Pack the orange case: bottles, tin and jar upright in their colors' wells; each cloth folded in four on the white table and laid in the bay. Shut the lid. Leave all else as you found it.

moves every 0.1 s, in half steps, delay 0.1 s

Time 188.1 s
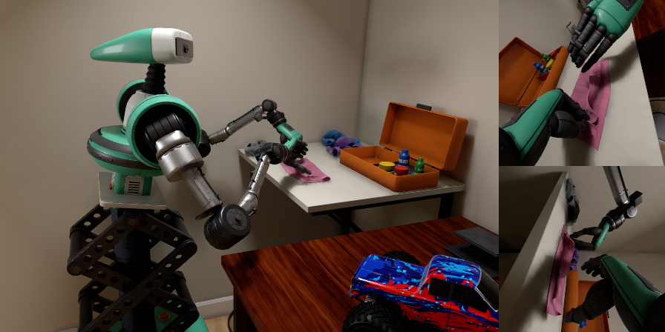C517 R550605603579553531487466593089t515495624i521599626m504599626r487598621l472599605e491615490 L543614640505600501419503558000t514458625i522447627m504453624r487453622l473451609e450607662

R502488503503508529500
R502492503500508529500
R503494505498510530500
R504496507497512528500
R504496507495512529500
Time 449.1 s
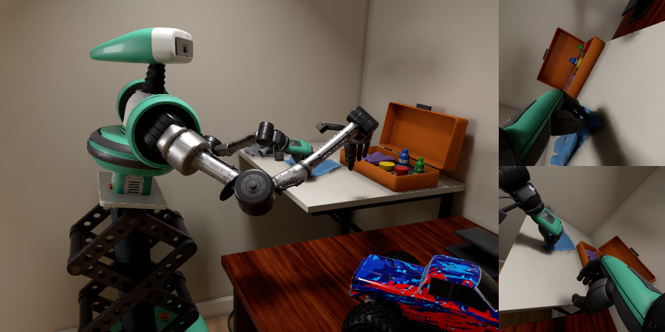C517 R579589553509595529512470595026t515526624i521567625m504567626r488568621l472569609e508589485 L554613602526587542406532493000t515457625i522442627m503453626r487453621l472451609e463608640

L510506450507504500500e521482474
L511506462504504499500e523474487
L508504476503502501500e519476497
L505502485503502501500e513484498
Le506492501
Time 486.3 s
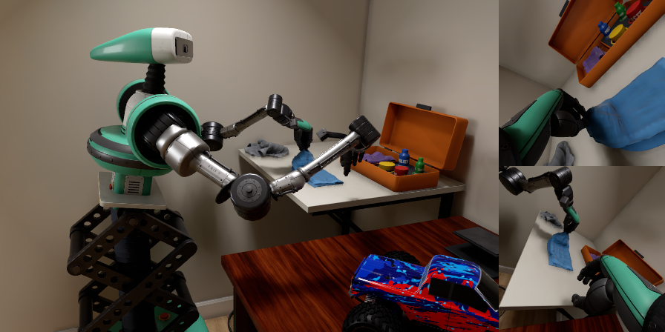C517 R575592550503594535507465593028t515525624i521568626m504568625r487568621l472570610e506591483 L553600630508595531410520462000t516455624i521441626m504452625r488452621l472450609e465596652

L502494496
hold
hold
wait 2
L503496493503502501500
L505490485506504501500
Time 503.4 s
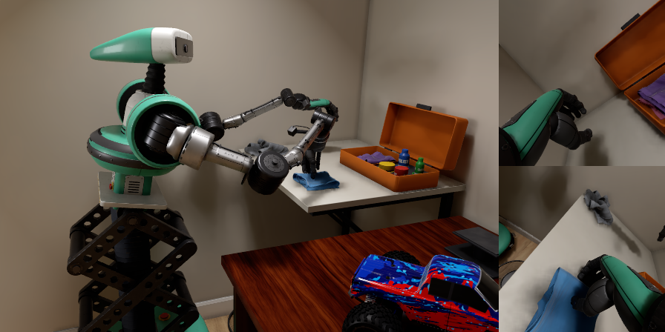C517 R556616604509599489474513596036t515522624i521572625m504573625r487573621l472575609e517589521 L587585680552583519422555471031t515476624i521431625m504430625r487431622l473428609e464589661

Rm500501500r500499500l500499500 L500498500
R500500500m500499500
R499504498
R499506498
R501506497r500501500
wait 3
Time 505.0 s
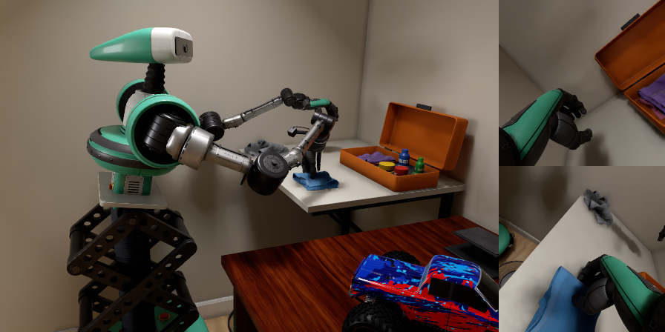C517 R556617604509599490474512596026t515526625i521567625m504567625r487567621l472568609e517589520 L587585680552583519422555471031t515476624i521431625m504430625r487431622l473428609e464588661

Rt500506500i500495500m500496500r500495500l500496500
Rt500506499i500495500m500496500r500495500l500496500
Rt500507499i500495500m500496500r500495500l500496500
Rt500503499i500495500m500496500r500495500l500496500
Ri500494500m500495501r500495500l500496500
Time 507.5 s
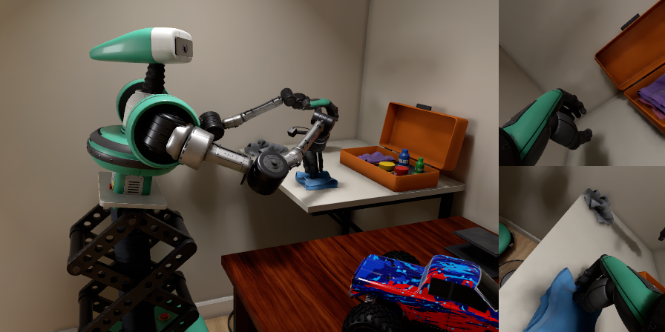C517 R556617604510599489474513596005t515530625i521550625m504550626r487547622l472549609e517589521 L587585680552583519422555471031t515476624i521431625m504430625r487431622l473428609e464588661

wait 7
R499498498
R501488497
R502476496
R502462496503500501500
R501450494511504498500
R502444492516510495500
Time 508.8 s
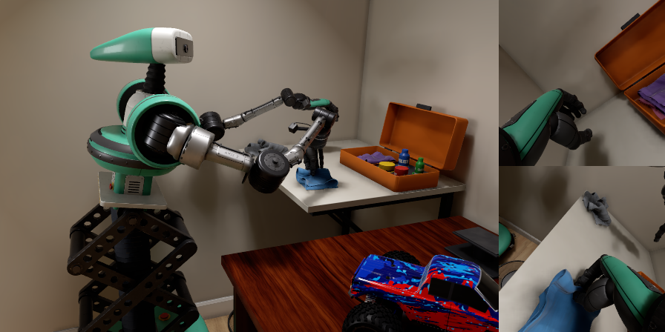C517 R556612604509599490474512596004t515531625i521550625m504550626r487547622l472549609e517587520 L588585681552583519422555471031t515476624i521431625m504430625r487431622l473428609e464588661

R502446489517514493500
R503448491519514492500
R503458493517512493500
R503470493513510494500
R502480496509508496500
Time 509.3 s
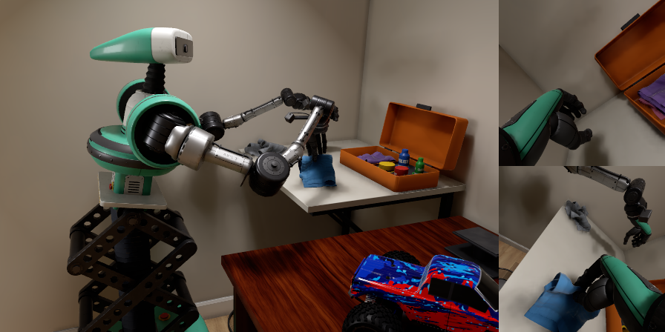C517 R557599602515599504485498599004t515531625i521550625m504550626r487547622l472549609e517588513 L587585680552583519422555471031t515476624i521431625m504430625r487431622l473428609e464588661

R503488498
R500494500503502501500
hold
hold
R500500500
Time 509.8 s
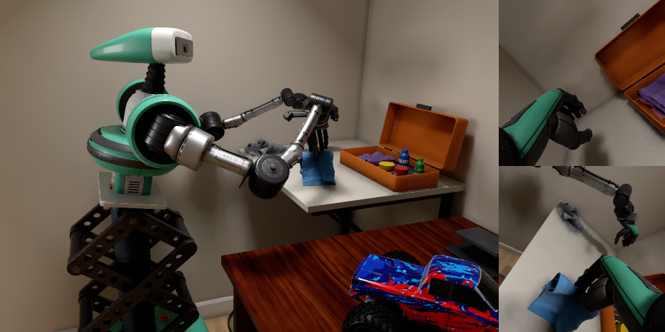C517 R558596601516598508489493599004t515531625i521550625m504550626r487547622l472549609e517588511 L587585680552583519422555471031t515476624i521431625m504430625r487431622l473428609e464588661

hold
R500498500501502497500
R502494503501506497500 L500500500
R503488505503510498500 L500500500500502500500
R505484508507514496500 L501500502
R508478509508518495500 L501500504503502501500
R510472512510522493500 L501500504503504501500
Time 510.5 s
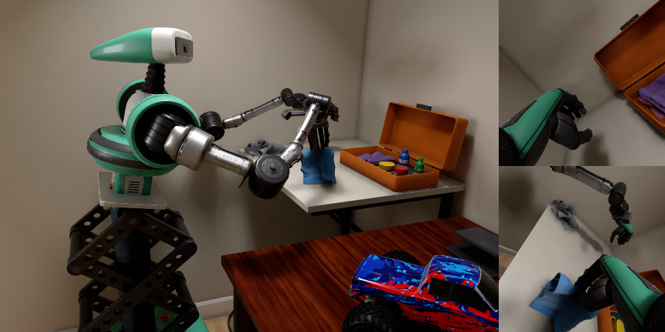C517 R559593603520598510498490599004t514531625i521550625m504550626r487547622l472549609e517588511 L588585681552583519421555472031t515476624i521431625m504430625r487431622l473428609e464588661

R513470516511526491500 L501502504503504501500
R513472516512528490500 L502502503503504501500
R513474516513530491500 L503502505503504501500
R513476516512530492500 L503502505503504501500
R514478517511528491500 L501502504501504502500
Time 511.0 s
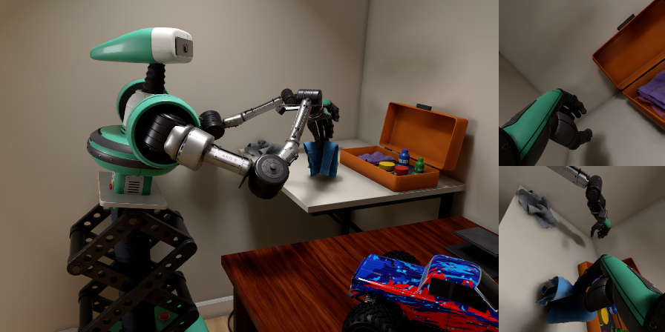C517 R563586607529595514519480596004t514531624i521550625m504550626r487547622l472549609e517588511 L588586682552583519420555476031t515476624i521431625m504430625r487431622l473428609e464587662

R514480517513526491500 L501502504501504502500
R513482516514526493500 L501500504503504501500
R513484513516528495500 L502502503503504501500
R512484514516528495500 L503502505501504502500
R510484515517526496500 L503502505501504502500
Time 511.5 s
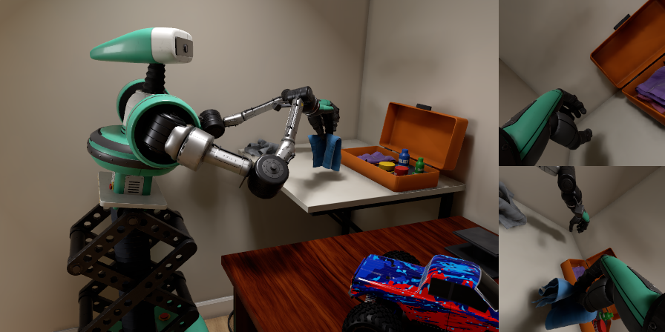C517 R567581611538591517541467585003t513531624i521549625m504551626r487547622l472549609e516589514 L589587683552583519419555480031t515476624i521431625m504430625r487431622l473428609e464586662

R510484515517526496500 L501502504503504501500
R512486514517526496500 L501502504503504501500
R512486514516526495500 L501502504501504502500
R513488516517526493500 L502502503501504502500
R515492516518526495500 L503502505503504501500
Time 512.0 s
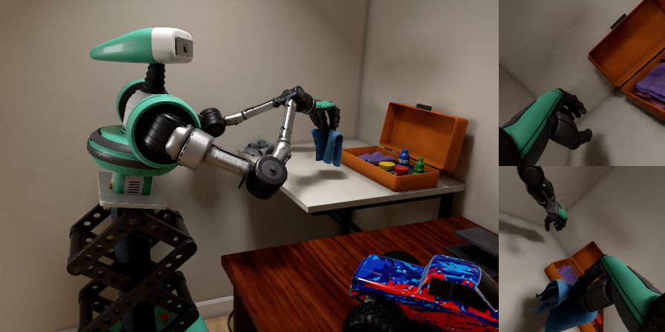C517 R570577615545587521559454567003t512532624i521549625m504551626r487547622l472549609e516592519 L590587684551584519417554484031t515476624i521431625m504430625r487431622l473428609e464585663

R516494518517526496500 L502502503503504501500
R520494520516526495500e498500530 L502502503501504502500
R526496521516524495500 L502502506501504502500
R535504525514520496500 L501502504503504501500
R550514529509514496500 L502502503503504501500
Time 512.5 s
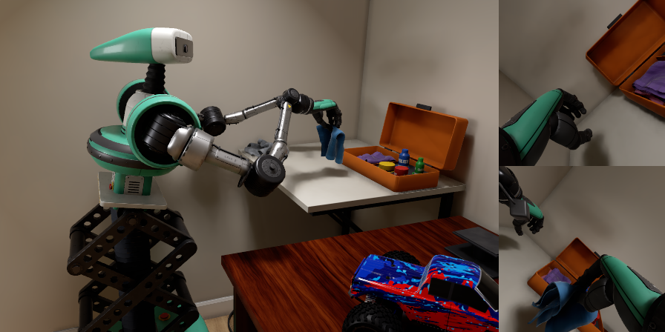C517 R576575620553582523570443543003t512532624i521549625m504551626r487547622l472549609e514593527 L590588686551584518416553488031t515476624i521431625m504430625r487431622l473428609e465583663

R564522532508508495500 L503502505503504501500
R570526533507506493500 L502502503503504501500
R570528533506504491500 L501502504503504501500
R566528531505502490500 L501502504503504501500
R565528529503500491500 L501502504503504501500
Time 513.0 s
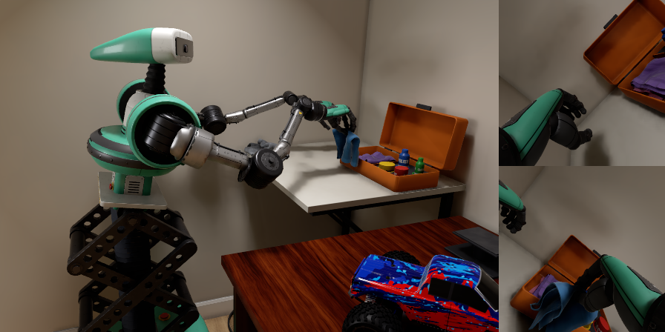C517 R595581630559577524570436532003t512532624i521549625m504551626r487547622l472549609e513590540 L591589687551584519415553493031t515476624i521431625m504430625r487431622l473428609e466582663

R564530528503500491500 L502502503501504502500
R559528524505500490500 L502502503501504502500
R548526519503500491500 L502500503
R535518513503498493500 L499500503503502501500
R522510507503498493500e499476517
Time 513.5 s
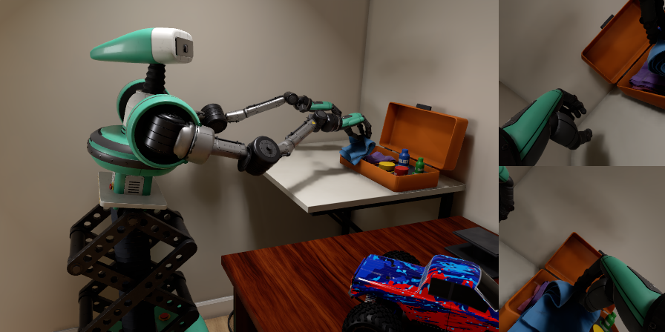C517 R609588637565572526566430529003t512532624i521549625m504551626r487548622l472549609e511584549 L592590688551584519415552496031t515476624i521431625m504430625r487431622l473428609e466580662

R511506502502500496500e501484509 L500500500
R504500499e501492504
Re501500502
hold
hold
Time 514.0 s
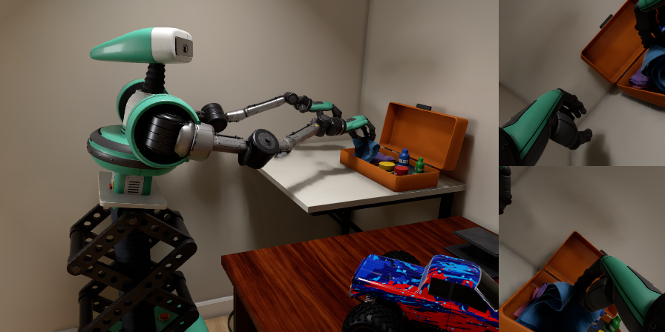C517 R612590638566570527564428529003t512532624i521549625m504551626r487548622l472549609e511581552 L592590688551584519415552497031t515476624i521431625m504430625r487431622l473428609e466580662

hold
hold
L498496501
R500496500e505506497 Le498502508
Re510516493 L499496498e499512513
R500498500e514528493 L500498500e502522513
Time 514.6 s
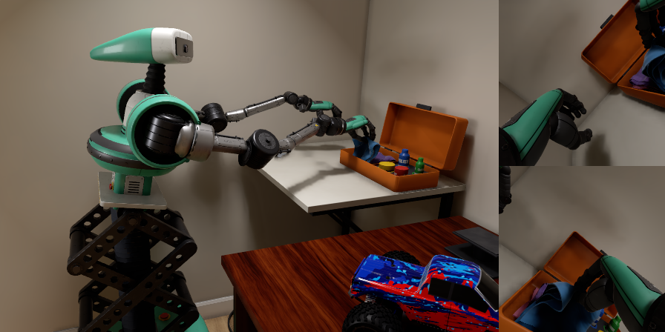C517 R612590638566570527564428529003t512532624i521549625m504551626r487548622l472549609e511581551 L592589688551584519415552497031t515476624i521431625m504430625r487431622l473428609e466580663

Re516532492 Le506528513
R500496500e521536491 L500494500e507532514
Re522540493 Le508536516
Re523542495 Le511538517
Re523542495 Le513538516
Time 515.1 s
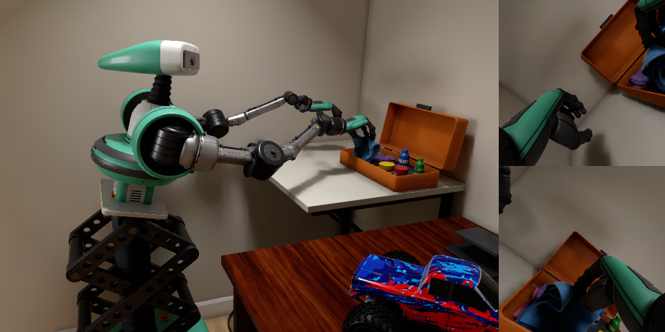C517 R612590638566570527564429529003t512532624i521549625m504551626r487548622l472549609e516590549 L592590688550584519415552497031t515476624i521431625m504430625r487431622l473428609e468588667

Re524540496 Le513538516
Re523540499 Le513536516
R498496501e522536500 Le513534513
R498500501e518530502 L500498500e514530510
R500498500e514524503 L499500498e510522508
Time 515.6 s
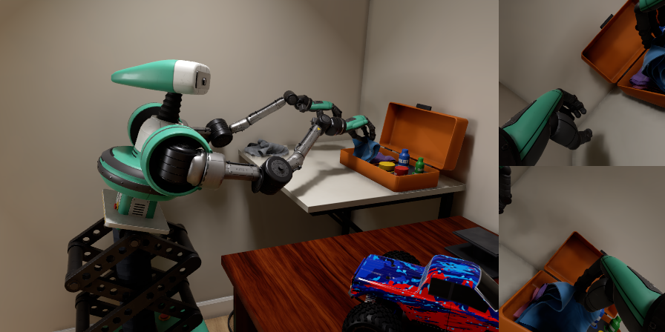C517 R612590638566570527564429529003t512532624i521549625m504551626r487548622l472549609e522601548 L592590689550584519415552497031t515476624i521431625m504430625r487431622l473428609e471598671

R500498500e511518502 L499500498e507516507
R498500501e507512503 L499500498e505510504
hold
hold
L498500501
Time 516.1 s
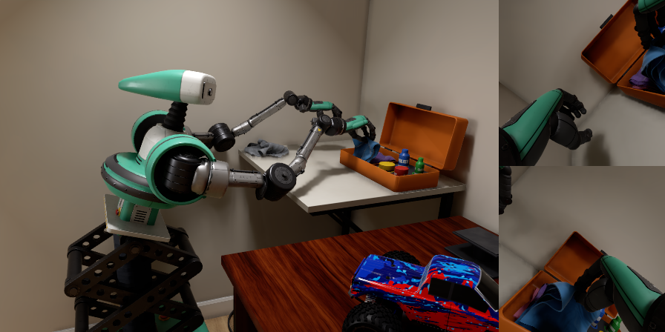C517 R612590638566570527563428529003t512532624i521549625m504551626r487548622l472549609e525605549 L592590688551584519415552497031t515476624i521431625m504430625r487431622l473428609e473602672

hold
hold
R504504499
R510506501
R515510505502500499500
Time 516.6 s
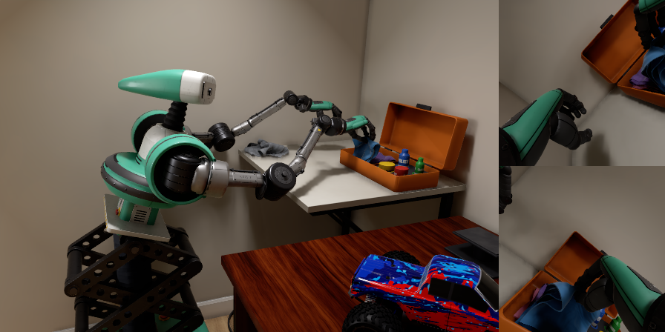C517 R612590638566570527563428529003t512532624i521549625m504551626r487548622l472549609e524605549 L592590689551584519415552497031t515476624i521431625m504430625r487431622l473428609e473602672

R519514507
R524520508501500497500
R530522509501500494500
R530526509503500493500
R528528510
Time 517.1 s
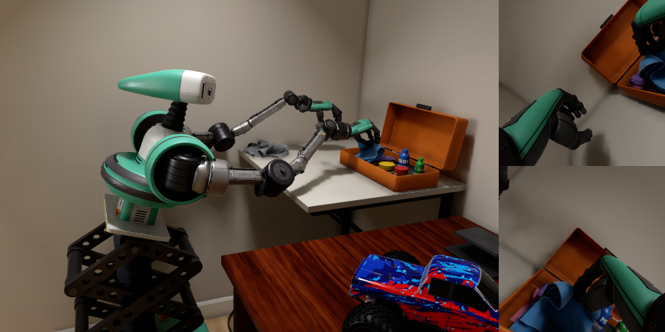C517 R620595641568568528561426528003t512532624i521549625m504551626r487548622l472549609e523603554 L592590688551584519415552497031t515476624i521431625m504430625r487431622l473428609e473602672

R527530509502502496500e494476520
R524530508503502493500e494474520
R519528504e492482520
R512522504e489488519
R506516501501500497500e493492514
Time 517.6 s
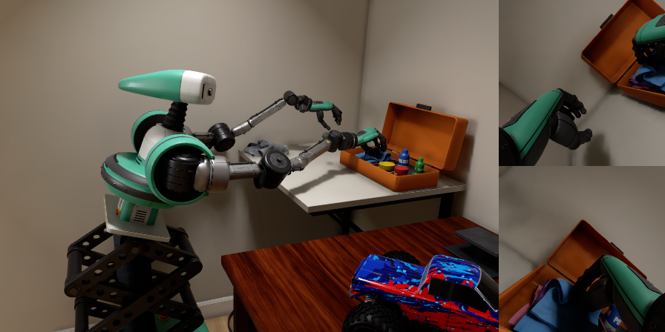C517 R626603643571565529559424527003t512532624i521549625m504551626r487548622l472549609e521598560 L592590688551584519415552497031t515476624i521431625m504430625r487431622l473428609e473602672

R503508501e495494508
R502504499
hold
hold
hold
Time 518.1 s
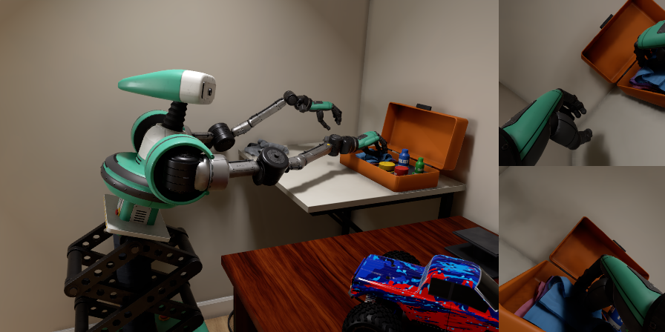C517 R627605643571564529558423526003t512532624i521549625m504551626r487548622l472549609e520597561 L592590689550584519415552497031t515476624i521431625m504430625r487431622l473428609e473602672

hold
R500498500
R500496500t503508498i500498499m500500499r500504500l499504501
R498490501t503501500i500508501m500509500r500511501l499510501
R499488498t503495500i500515501m500512500r500514500l499516501
R499488498500498500500t502493500i500516499m500513499r500515500l500517500
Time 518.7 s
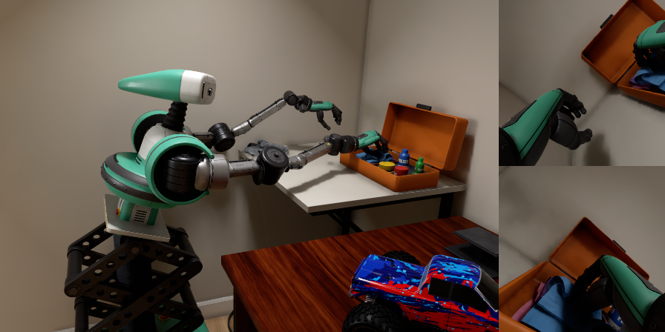C517 R627604644571564529558423526007t514533624i521554626m504556626r487554622l471555610e520596561 L592590689551584519415552497031t515476624i521431625m504430625r487431622l473428609e473602672

R500488500i500513499m500509499r501511499l501511499e504488495
R500490500i500506499l501506499e502486499
R500492500i500501500m500502500e502490499
Rr500501500e502496499
hold
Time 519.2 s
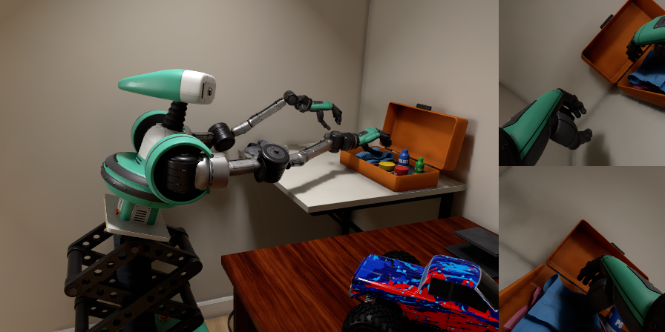C517 R627602644571564529558423527026t515526624i521568625m504567625r488568621l472570609e521594560 L592590688551584519415552497031t515476624i521431625m504430625r487431622l473428609e473602672

hold
hold
R499488498
R499476498
R498462497501500502500
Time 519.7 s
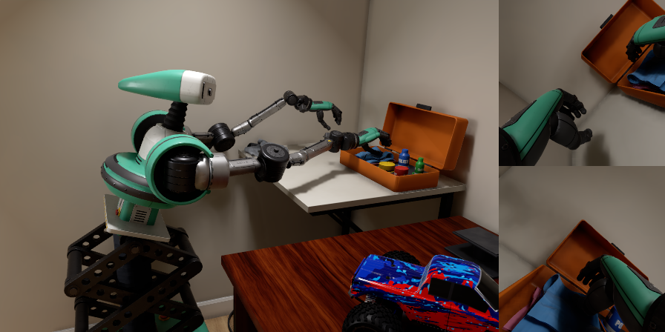C517 R627601644571564529558423527026t515526624i521567625m504567625r488568621l472570609e521594560 L592590688551584519415552497031t515476624i521431625m504430625r487431622l473428609e473602672

R494452494499502503500e508472487
R488442489498500504500e517466467
R479440483494498506500
R472452475494498509500
R468462473495496508500
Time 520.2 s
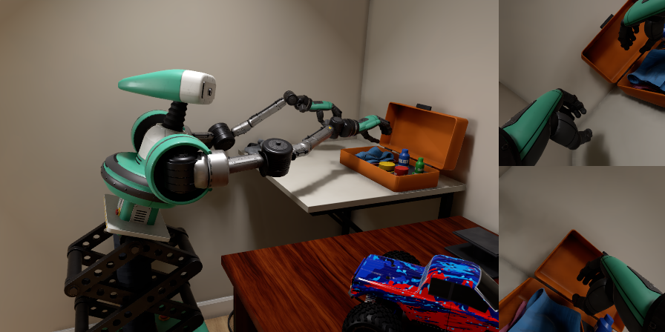C517 R624589641569567528560426529026t515526624i521567625m504567625r488568621l472570609e524587553 L592590689551584519415552497031t515476624i521431625m504430625r487431622l473428609e473602672

R474476479
R481486486497498502500
R490494492
hold
hold
